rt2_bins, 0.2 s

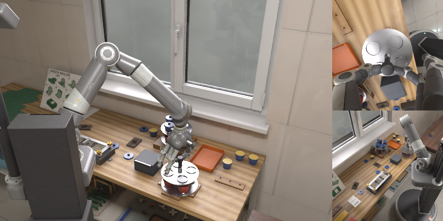R 201 -493 160, 0 0 -100, -59 81 0, 22, tips 0 -25 157, 30 99 175, 0 21 159, -30 100 174. Base. Camera -1019 -420 1098, 88 -1 -48, -1 -100 0

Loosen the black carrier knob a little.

0 128 128 128 128 128 123 243 128 128 128 128 125 129 128 128 128 128 124 130 128 128 128
